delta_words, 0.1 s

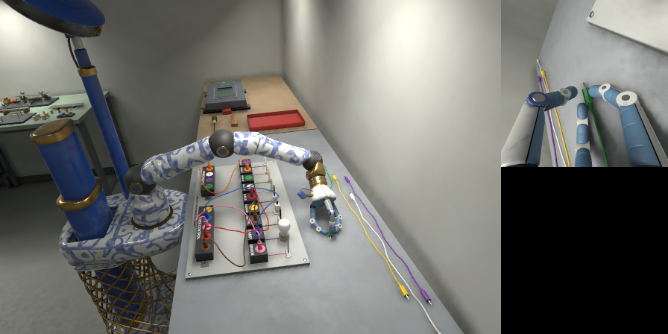R 209 686 711, 11 54 -83, -8 84 54, 23, tips 0 -21 147, 17 6 146, -18 6 146. Base. Camera 702, -4 52 85, 100 7 0

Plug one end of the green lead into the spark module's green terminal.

R down 4 near 1 tipaway 0 close 21t500498500i477492487m519493492 B500500500
